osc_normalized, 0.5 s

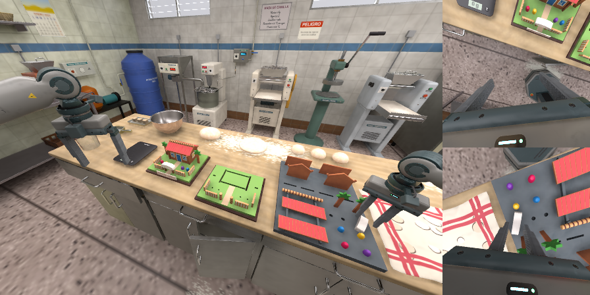R 387 -572 66, -1 0 -100, 80 60 -1, 40. L 575 364 252, 0 0 -100, 0 -100 0, 128. Base. Camera 142 -9 593, 81 -7 -58, -9 -100 0

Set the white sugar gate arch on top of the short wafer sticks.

[0.000, 0.013, 0.003, 0.000, 0.000, 0.000, 0.37, 0.000, 0.000, 0.000, 0.000, 0.000, 0.000, -1.00, 0.000, 0.000, 0.000]
